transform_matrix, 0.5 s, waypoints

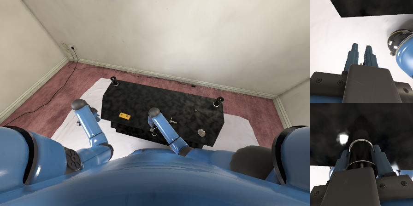R 404 5 467, 0 0 -100, 1 -100 0, 50. L 410 450 563, 0 0 -100, -47 -88 0, 16. Base. Head 0 58. Camera 99 0 1318, 52 0 -85, 0 -100 0
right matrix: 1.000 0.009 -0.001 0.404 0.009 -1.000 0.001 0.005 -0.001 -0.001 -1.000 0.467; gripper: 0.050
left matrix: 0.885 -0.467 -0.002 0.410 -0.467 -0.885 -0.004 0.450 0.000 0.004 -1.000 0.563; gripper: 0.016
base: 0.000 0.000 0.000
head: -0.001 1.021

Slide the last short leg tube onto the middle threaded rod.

right matrix: 1.000 0.009 0.001 0.404 0.009 -1.000 0.002 0.005 0.001 -0.002 -1.000 0.466; gripper: 0.072
left matrix: 0.885 -0.466 -0.002 0.410 -0.466 -0.885 -0.004 0.450 0.000 0.004 -1.000 0.563
head: 0.001 1.021
